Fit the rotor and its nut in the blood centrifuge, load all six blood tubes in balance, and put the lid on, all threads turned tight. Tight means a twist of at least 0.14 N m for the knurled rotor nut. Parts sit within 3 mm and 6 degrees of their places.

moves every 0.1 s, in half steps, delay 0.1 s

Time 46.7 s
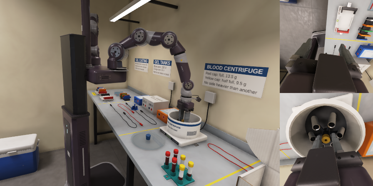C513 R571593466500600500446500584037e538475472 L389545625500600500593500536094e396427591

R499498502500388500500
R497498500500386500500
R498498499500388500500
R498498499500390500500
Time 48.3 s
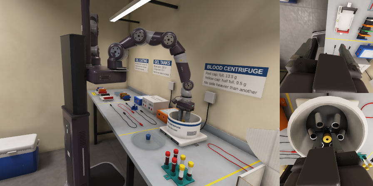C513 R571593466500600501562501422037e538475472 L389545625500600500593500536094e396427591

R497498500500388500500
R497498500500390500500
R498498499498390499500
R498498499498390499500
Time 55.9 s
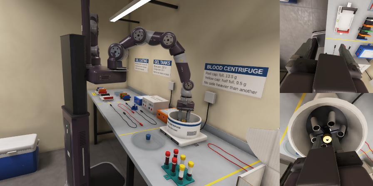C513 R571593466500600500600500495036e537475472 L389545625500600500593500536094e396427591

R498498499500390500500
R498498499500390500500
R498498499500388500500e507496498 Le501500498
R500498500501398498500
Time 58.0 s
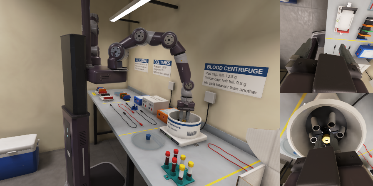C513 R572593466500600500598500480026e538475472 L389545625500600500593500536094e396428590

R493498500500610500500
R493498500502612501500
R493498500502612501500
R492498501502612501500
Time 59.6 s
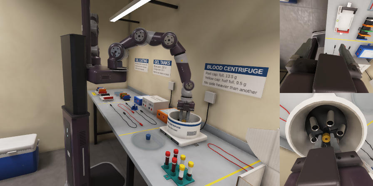C513 R572593466499600500402499521027e538475472 L389544625500600500593500536094e396428590

hold
R494496501500500500510
hold
R497496498
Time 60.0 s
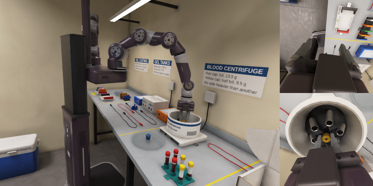C513 R571593466500600500403500524036e538475472 L389544625500600500593500536094e396428590

hold
R500482500
R500454500
R494434485499500502500
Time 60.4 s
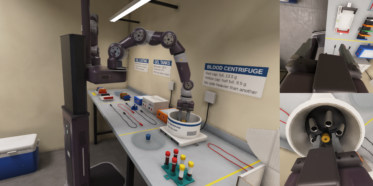C513 R571591466500600500403500524036e538474472 L389545625500600500593500536094e396428590

R487428458497500500500
R480444430494498501497
R474472408494498501500
R472490398493498502500
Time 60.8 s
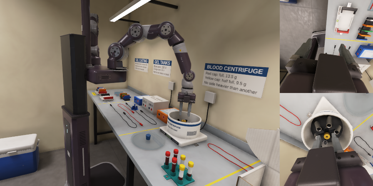C513 R569578458500600498403500524035e533462468 L389545625500600500593500536094e396428590

R471498395492498501500
R473500397492498501500
R471498395490498503500
R470498394490498503500
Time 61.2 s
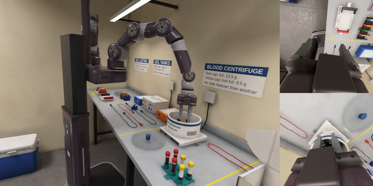C513 R563577436499600494403501522033e528462456 L389544625500600500593500536094e396428590

R471498395492496501500
R471498395492496501500
R470498394492498501500
R471500395492498501500
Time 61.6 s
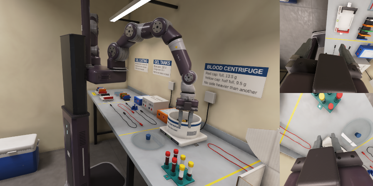C513 R556577413498599489402500520033e523465444 L389544625500600500593500536094e396428590

R471500395490498503500
R471498395490498503500
R472500398490498500500
R473508399490498500500
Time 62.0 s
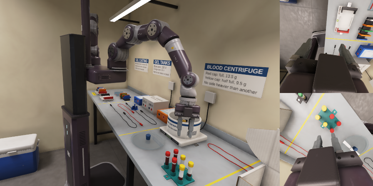C513 R550577391497599484402500519033e518470434 L389544625500600500593500536094e396428590

R474518408492498501500
R479534429493498502500
R489550464
R497546488
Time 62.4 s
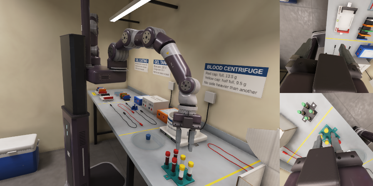C513 R544581372496598479402500517033e514480425 L389544625500600500593500536094e396428590

hold
R500502503
hold
hold
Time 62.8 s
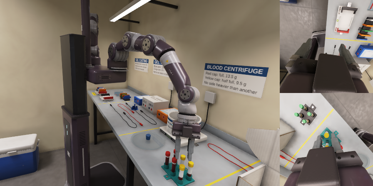C513 R544587370496597478402500517033e514486424 L389544625500600500593500536094e396428590

hold
R500526500
R502552501
R502558501
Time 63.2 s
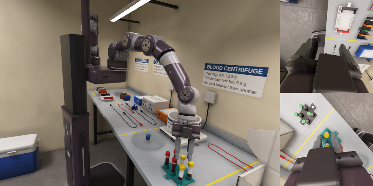C513 R544589370496597478402500517033e514488424 L389544625500600500593500536094e396428590

R502548501
R499528502
R499508502
hold
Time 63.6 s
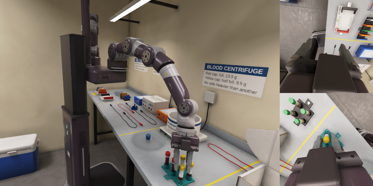C513 R544600370496597478402499517033e514498424 L389544625500600500593500536094e396428590

R498498503498498499482
hold
R499498502501500498500
hold
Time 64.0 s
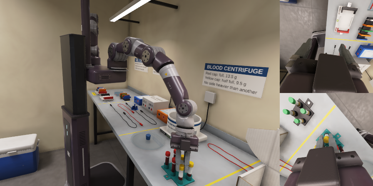C513 R544600370496597477401500516019e514498424 L389544625500600500593500536094e396428590

hold
R500498500500500500495
hold
hold
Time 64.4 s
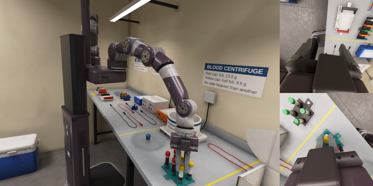C513 R544600370497598478401500517019e514498424 L389544625500600500593500536094e396428590

R500498503
R500492503
R499466502
R499436502
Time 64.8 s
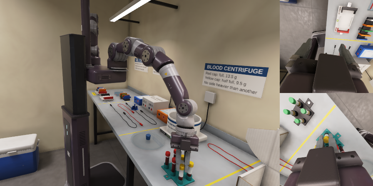C513 R544599370497598478401500517019e514498424 L389544625500600500593500536094e396428590

R499412502
R500396503
R500392510502498501500
R503398522503496502500
